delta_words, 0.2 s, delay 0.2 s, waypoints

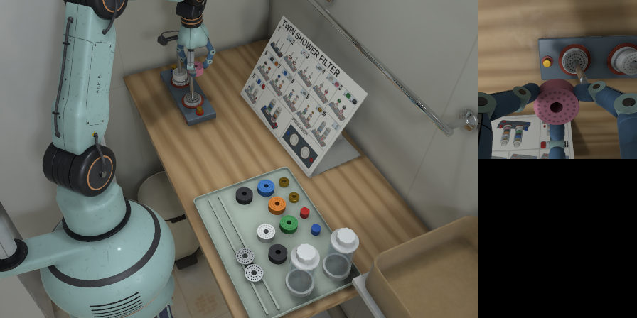R -125 905 1171, 0 100 -1, 12 1 99, 41, tips 0 -29 146, 24 14 146, -25 14 146. Base. Camera 1950, 1 75 66, 100 -1 0

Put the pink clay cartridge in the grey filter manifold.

R left 18 down 7 away 33 tipaway 1 ccw 2 close 14t500512495i486491494m515492494 B501500500
